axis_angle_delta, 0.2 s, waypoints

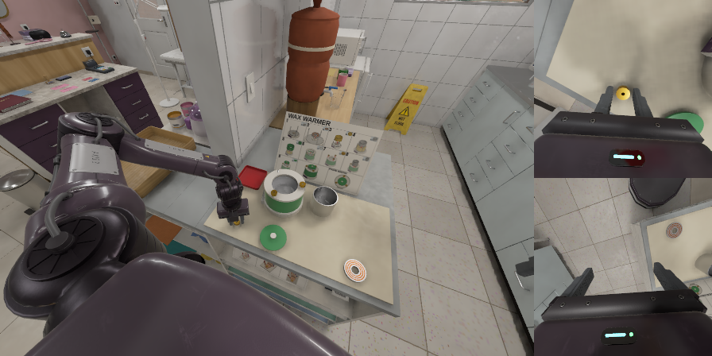R 459 -352 336, 0 0 -100, 0 100 0, 110. L 352 346 25, 0 0 -100, 68 -74 0, 36. Base. Head 34 48. Camera 121 44 689, 56 37 -74, 55 -83 0

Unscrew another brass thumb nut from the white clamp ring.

right position: 0.0 0.0 0.0
left position: 0.0 0.0 1.9
base: 0.0 0.0 0.0
